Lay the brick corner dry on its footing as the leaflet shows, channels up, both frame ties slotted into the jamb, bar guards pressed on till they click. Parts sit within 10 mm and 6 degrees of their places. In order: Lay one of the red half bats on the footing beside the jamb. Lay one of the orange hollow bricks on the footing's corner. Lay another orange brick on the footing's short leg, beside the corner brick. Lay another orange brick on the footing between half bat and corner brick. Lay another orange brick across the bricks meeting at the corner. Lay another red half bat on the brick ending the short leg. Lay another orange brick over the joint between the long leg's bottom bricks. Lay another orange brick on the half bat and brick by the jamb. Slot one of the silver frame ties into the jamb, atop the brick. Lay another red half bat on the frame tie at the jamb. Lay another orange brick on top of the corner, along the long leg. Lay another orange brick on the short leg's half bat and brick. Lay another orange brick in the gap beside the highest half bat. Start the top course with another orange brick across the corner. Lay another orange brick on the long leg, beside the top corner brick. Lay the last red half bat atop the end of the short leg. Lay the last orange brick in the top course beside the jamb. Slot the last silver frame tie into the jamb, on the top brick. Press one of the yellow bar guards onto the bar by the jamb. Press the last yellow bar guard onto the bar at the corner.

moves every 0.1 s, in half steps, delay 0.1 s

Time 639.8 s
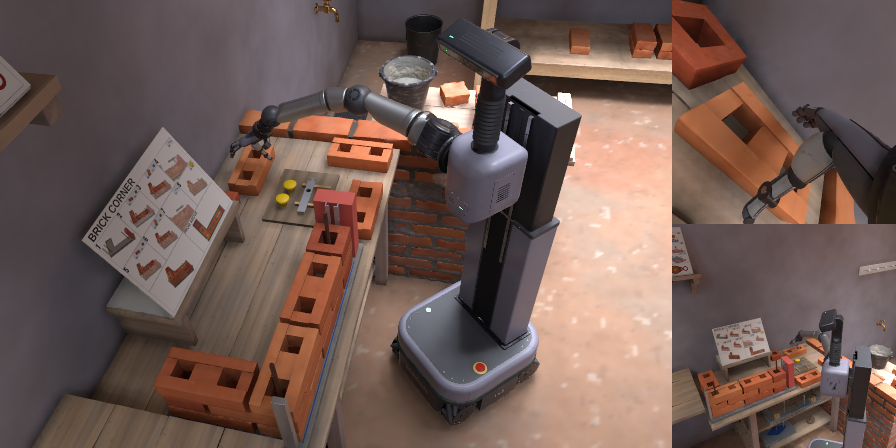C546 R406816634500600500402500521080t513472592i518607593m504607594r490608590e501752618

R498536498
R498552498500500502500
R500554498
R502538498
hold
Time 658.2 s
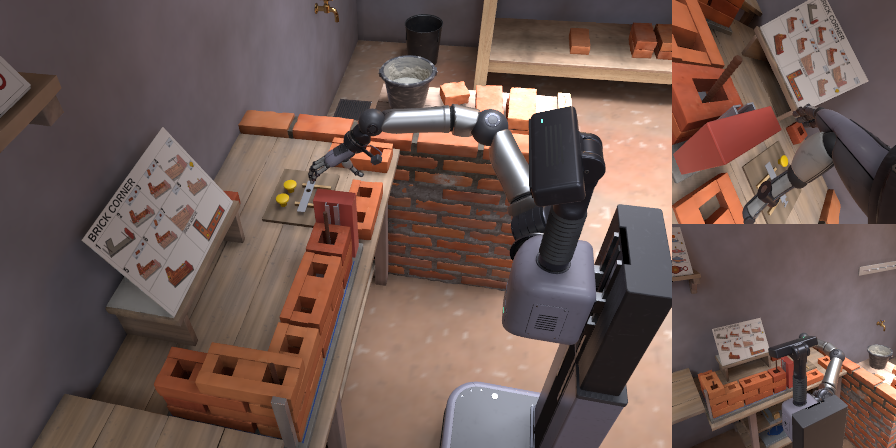C546 R483769549496600503401496488080t513472591i517607592m503608593r490608590e581728544

R540566568484524499500
R546580580480528499500
R549586585478530499500
R551588585478530499500
R549588585480530497500
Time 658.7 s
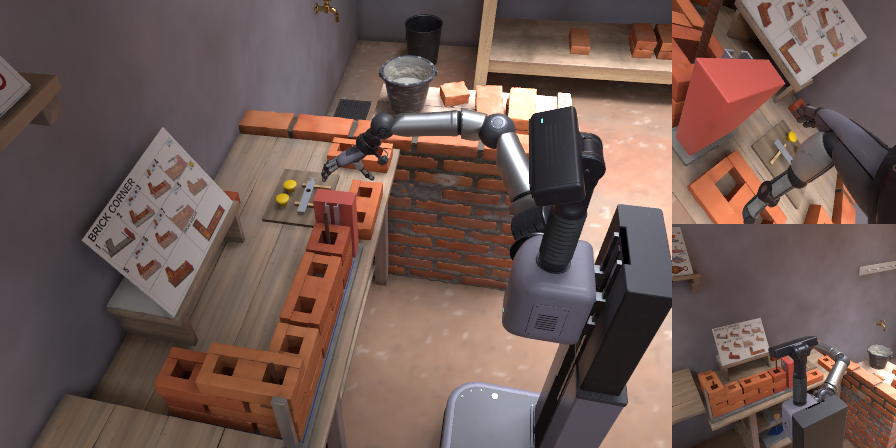C546 R491784563496599490400496507080t513472591i517607592m503608593r490608590e588737550

R546596578482528497500
R540604568484524499500
R531612550488518499500
R522614533492512500500
R511600517
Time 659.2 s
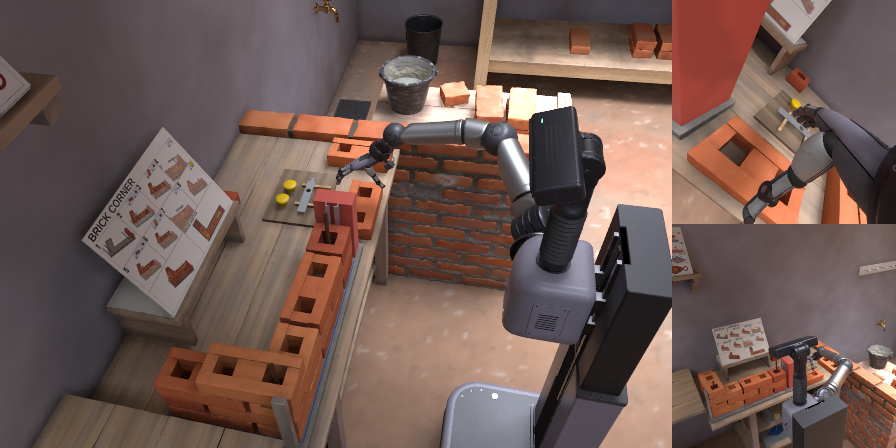C546 R499805576495598480403499522080t513472591i517607592m503608593r490608590e590745552

R506578506500504500500
R502546502
R502522498
hold
hold
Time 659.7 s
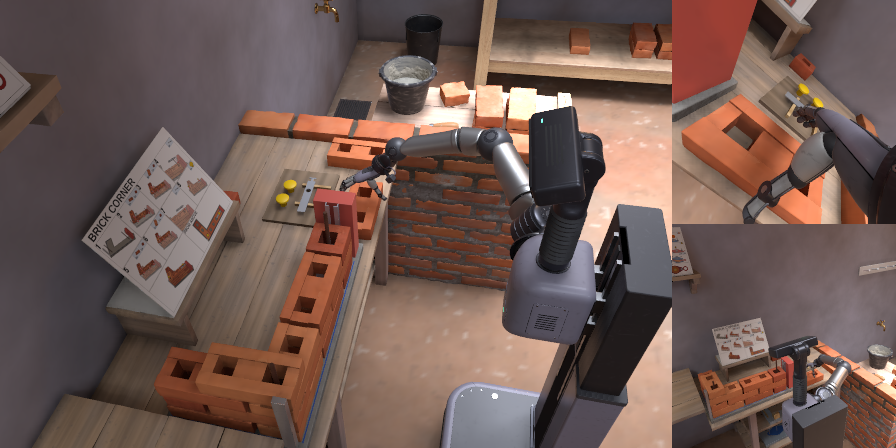C546 R499815577494598480403499524080t513472591i517607592m503608593r490608590e588749552

hold
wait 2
R500518500
R498540502500498500500
R498556502
R498556500
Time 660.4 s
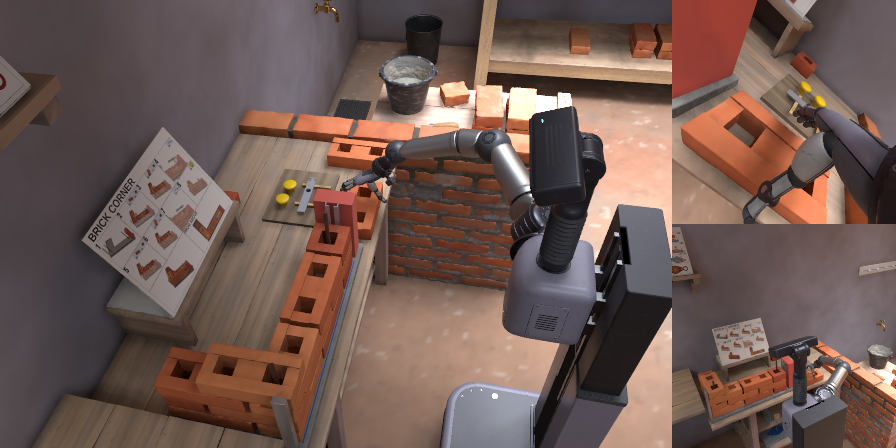C546 R499820578495598480403500523080t513472591i517607592m503608593r490608590e586751552

R500540498
R500520498500500500500
R502506498
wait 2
Rt500504504i500496504m500495504r500495504
hold
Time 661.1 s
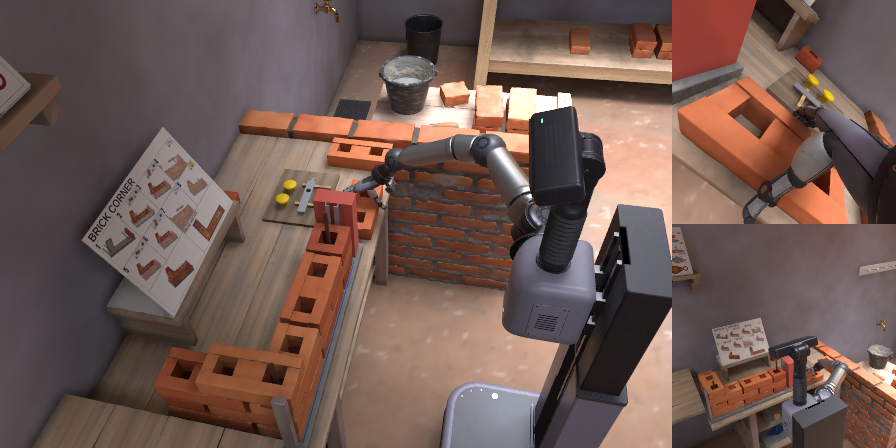C546 R499826578495598479403500523080t513472592i517607592m503607594r490608590e585753552

Ri500494504m500495504r500495504
Rt500502501i500497502m500495503r500495504
Rt500502501i500498501m500494504r500495503
Rt500502501m500499500r500500499
Rt500503502r500501499
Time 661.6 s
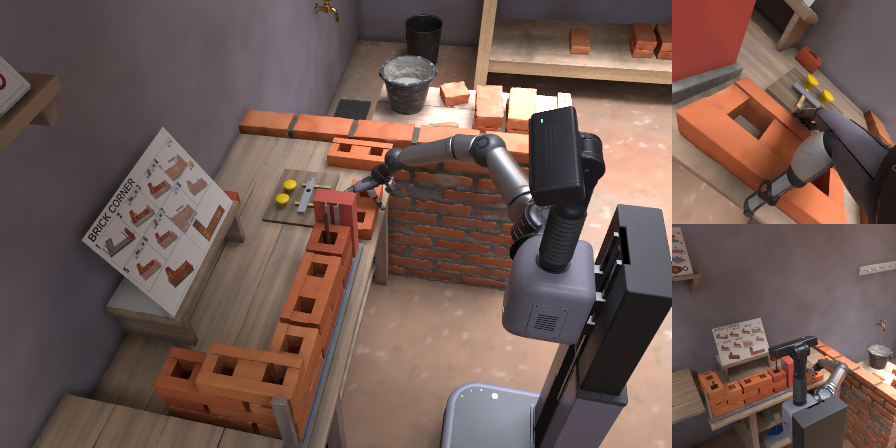C546 R499825578495598480403500523080t513477596i517603596m503601599r490602595e585753552

Rt500503502
Rt500503502
Rt500503502
Rt500503502
hold
Rt500502501
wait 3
Rt500508502i500492503m500496501r500498501
Rt501522505i500486506m500492502r500496502
Rt502532505i500480507m500489503r500495502
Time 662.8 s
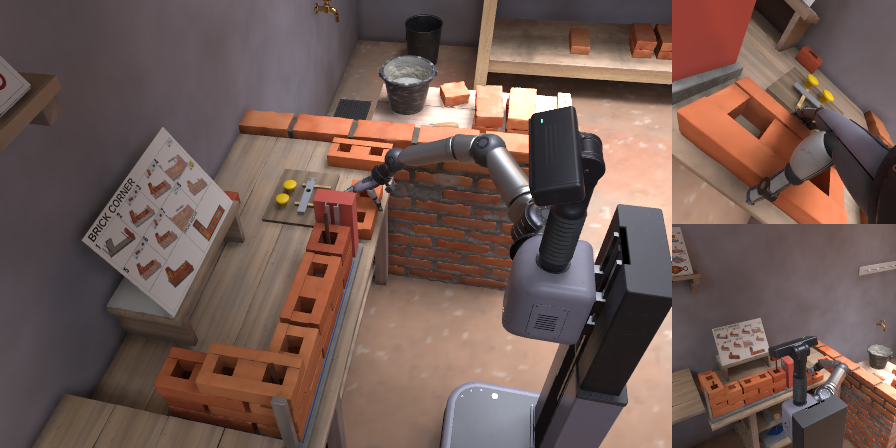C546 R499825578495598480403500523080t513486601i517602596m503601598r490603594e585753552

Rm500489503r500495502
Rt500527504
R502498498m500489503
R502496498i499481507m500488503
R502492498
R502490498
R502486498
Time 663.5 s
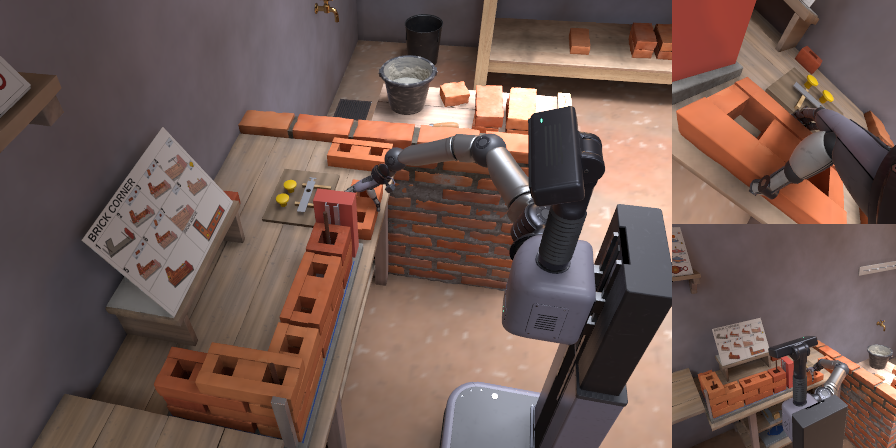C546 R499825578495598479403500523080t513491602i517601597m503600599r490601595e585753552

R502480498
R502474498
R502458496
R500436496e516486503
R498404496e522476503
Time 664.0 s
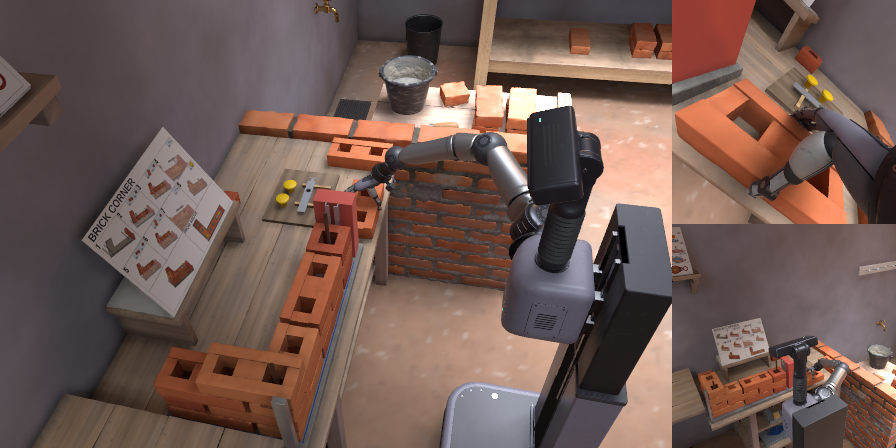C546 R499822578496598479403501523080t512489602i517599598m503598599r489599596e586751552

R500364498i500484505m501491501
R500342498
R502330498
R502332498
R502334498
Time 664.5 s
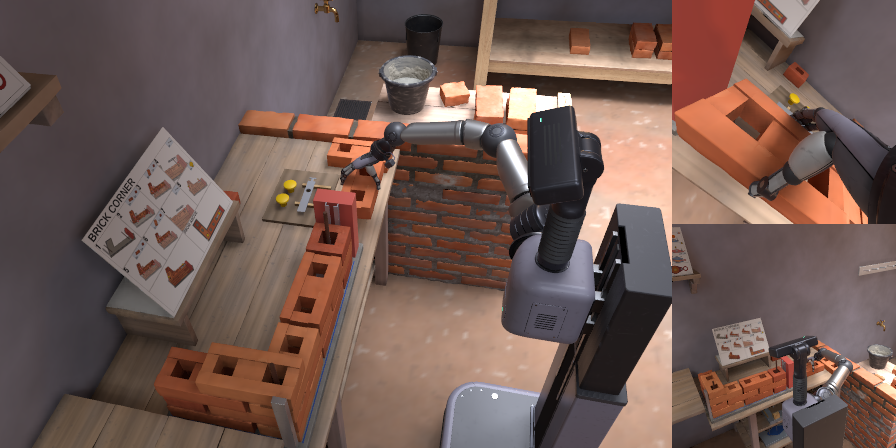C546 R499796578495598479403500523080t513489602i517599598m503598599r490599596e591744552

R502332496
R500332492
R497336476
R492344456
R482366427e489452479
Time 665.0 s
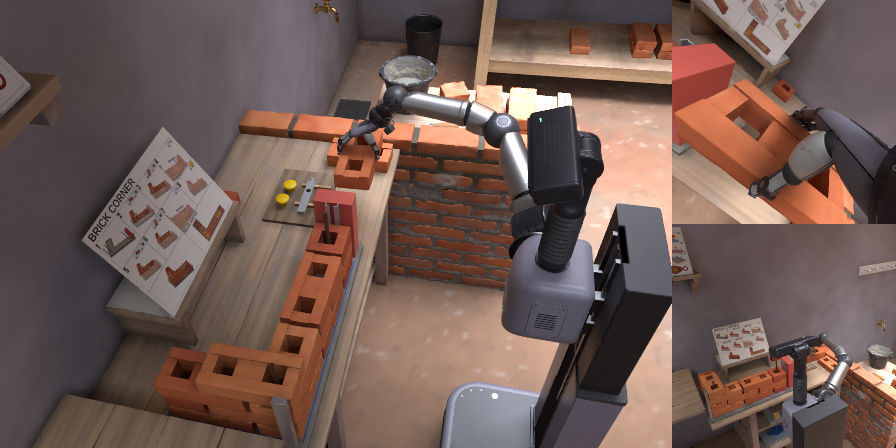C546 R498766576495598479403500523080t512489602i517599598m503598599r490599596e590733549

R474392399e493456478
R467424376
R462448362
R460466354
R460474352
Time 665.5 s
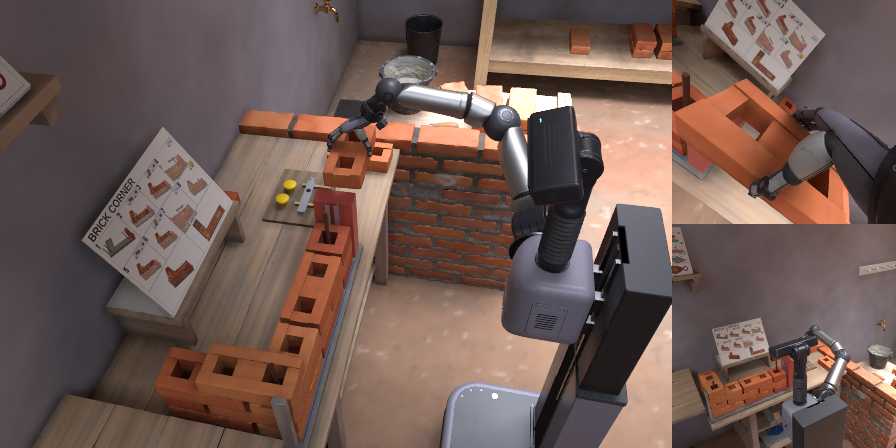C546 R491753553496598479403500523080t512489602i517599598m503598599r490599596e588724544

R460476352
R462478352e468458464
R462478354
R462478354t500528503i500485505m501491502
R460476354
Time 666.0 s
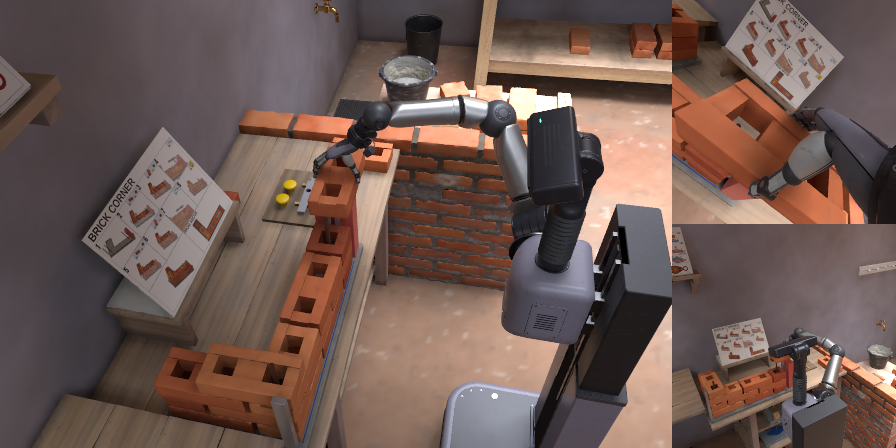C546 R482750525495598479403500523080t512489602i517599598m503598599r490599596e582716537

R460476352
R460476352e442462429
R460478352
R460478354
R460478354
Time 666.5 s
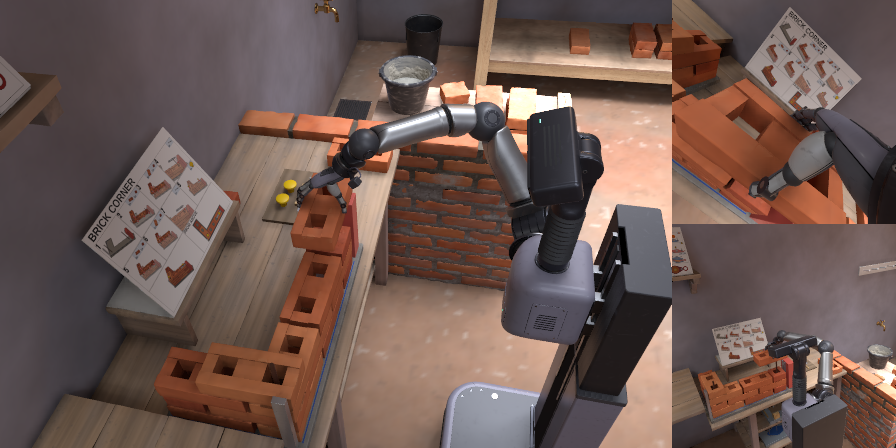C546 R473748496496598479403501523080t512489602i517599598m503598599r490599596e570708522

R462478354
R462478352e439490403
R462476354500502502500e438498399
R460478354e438510395
R460482356e440518391
